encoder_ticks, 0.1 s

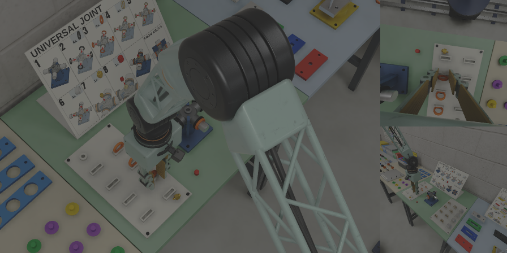R joints 14 48 108 0 24 -13, 757 -175 44, 0 0 -100, 0 100 0, 35. Torso joints 165. Base. Camera 293 255 1359, 33 -40 -86, -74 -68 3
2202,2596,3273,2048,2322,1898,35,165,0,0,2048

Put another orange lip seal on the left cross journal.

2206,2579,3263,2048,2350,1989,26,166,0,0,2048
